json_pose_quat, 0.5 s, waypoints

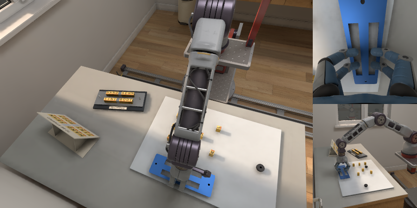R 998 66 27, -1 -1 -100, 100 0 -1, 25, tips 18 -21 130, 18 20 130, -18 21 130, -18 -20 131. Camera 1184 109 758, -50 -29 -82, -39 92 -8
{"arm": {"position": [0.998, 0.066, 0.027], "rotation": [0.001, -0.708, -0.706, 0.005], "gripper": 0.025, "thumb": [0.018, -0.021, 0.130], "index": [0.018, 0.020, 0.130], "middle": [-0.018, 0.021, 0.130], "ring": [-0.018, -0.020, 0.131]}}

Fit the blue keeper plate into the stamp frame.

{"arm": {"position": [0.998, 0.066, 0.052], "thumb": [0.018, -0.020, 0.130]}}
